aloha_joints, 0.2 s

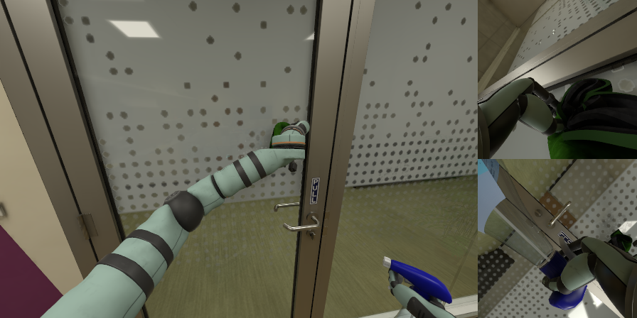R joints 55 68 -65 132 6 -78 30, 525 -210 329, 88 -47 -10, 47 88 0, 22, tips 14 22 104, 18 61 105, 4 53 105. L joints 94 34 -47 72 14 -63 22, 720 99 644, 85 52 -9, -49 71 -50, 7, tips 9 -19 105, 17 -37 104, 3 -40 106. Torso joints 284. Base. Head 24 12. Camera 124 34 710, 87 40 -28, 41 -91 -4
[1.633, 0.590, -0.822, 1.251, 0.246, -1.096, 0.392, 0.08, 0.009, -0.019, 0.105, 0.017, -0.037, 0.104, 0.003, -0.040, 0.106, 0.963, 1.190, -1.139, 2.307, 0.101, -1.355, 0.529, 0.28, 0.014, 0.022, 0.104, 0.018, 0.061, 0.105, 0.004, 0.053, 0.105, 0.284, 0.000, 0.000, 0.000, 0.420, 0.209]

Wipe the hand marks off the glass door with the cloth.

[1.625, 0.593, -0.819, 1.265, 0.244, -1.103, 0.392, 0.00, 0.015, -0.052, 0.093, 0.015, -0.021, 0.095, 0.005, -0.029, 0.100, 0.967, 1.187, -1.139, 2.303, 0.107, -1.355, 0.526, 0.09, 0.014, 0.030, 0.103, 0.017, 0.058, 0.104, 0.004, 0.052, 0.104, 0.284, 0.000, 0.000, 0.000, 0.420, 0.210]
